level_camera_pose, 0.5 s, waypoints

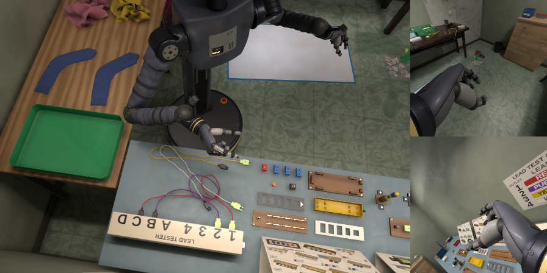R 126 958 385, 98 7 -16, -14 -27 -95, 57, tips 15 -4 125, 15 92 126, 6 44 74, -10 40 66, -21 39 59. L 667 1136 938, 48 78 -40, -64 0 -77, 21, tips 15 -22 124, 16 -73 126, 7 -43 74, -10 -41 66, -22 -39 60. Base. Camera 1383, 2 92 40, 100 -2 0
R532739346598507484486473405057t500500500i500500500m500500500r500500500l500500500 L667784484548578460436500423021t500500500i500500500m500500500r500500500l500500500 B500500500

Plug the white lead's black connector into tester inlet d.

R526756340589526463465487407027t500522500i500480500 L667784484548578460436500423022t500500501
